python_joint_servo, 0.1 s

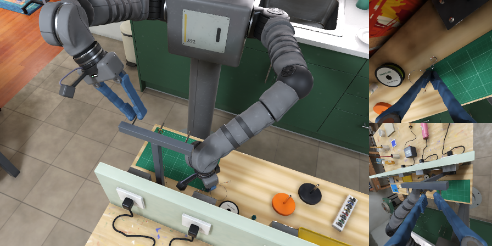R joints 110 21 -79 57 -98 112 13, 631 -51 418, 5 52 -85, -7 -85 -53, 18. L joints 103 17 -129 76 -92 85 -26, 580 165 14, -12 15 -98, -76 -64 0, 0. Camera 1018 183 957, -58 -16 -80, -29 96 2
right.servo_j([1.927, 0.372, -1.376, 0.997, -1.711, 1.960, 0.219])
right.gripper.move(0.018)
left.servo_j([1.791, 0.301, -2.254, 1.323, -1.608, 1.483, -0.456])
left.gripper.move(0.000)

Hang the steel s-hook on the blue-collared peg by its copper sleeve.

left.servo_j([1.789, 0.299, -2.253, 1.330, -1.607, 1.482, -0.450])
